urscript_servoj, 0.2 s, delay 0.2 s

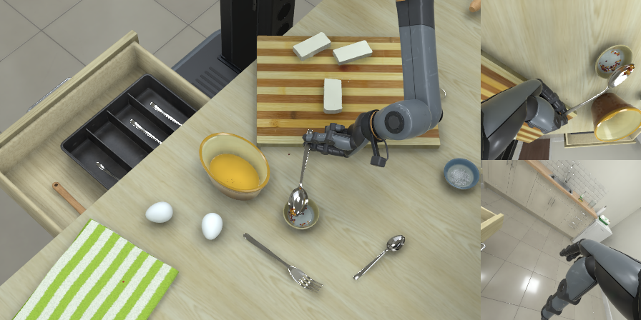R joints 60 99 -45 113 -99 71 -132, 530 -290 327, 0 0 -100, 98 -21 0, 96, tips 17 -13 122, 29 106 123, 6 107 125, -18 107 121. L joints 71 117 -125 74 -10 80 -119, 362 565 206, 50 -85 -17, 26 -4 96, 0, tips 16 -40 123, 24 -52 124, 6 -52 123, -14 -43 56. Torso joints 626. Camera 1085 1025 1576, -37 -34 -86, -67 74 0
servoj([1.0532, 1.7222, -0.7842, 1.9728, -1.7363, 1.2389, -2.2997]) # right
rq_move(0) # right
set_thumb([0.017, -0.013, 0.122]) # right
set_index([0.029, 0.106, 0.123]) # right
set_middle([0.006, 0.107, 0.125]) # right
set_ring([-0.018, 0.107, 0.121]) # right
servoj([1.2373, 2.0334, -2.1882, 1.2923, -0.1716, 1.4005, -2.0782]) # left
rq_move(255) # left
set_thumb([0.016, -0.040, 0.123]) # left
set_index([0.024, -0.052, 0.124]) # left
set_middle([0.006, -0.052, 0.123]) # left
set_ring([-0.014, -0.043, 0.056]) # left
set_torso([0.626])

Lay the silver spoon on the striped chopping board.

servoj([1.0514, 1.7279, -0.7835, 1.9756, -1.7330, 1.2353, -2.3003]) # right
servoj([1.2495, 2.0942, -2.1845, 1.3844, -0.1400, 1.3313, -2.0756]) # left
set_thumb([0.020, -0.060, 0.115]) # left
set_index([0.023, -0.037, 0.117]) # left
set_middle([0.006, -0.045, 0.120]) # left
set_ring([-0.013, -0.043, 0.056]) # left
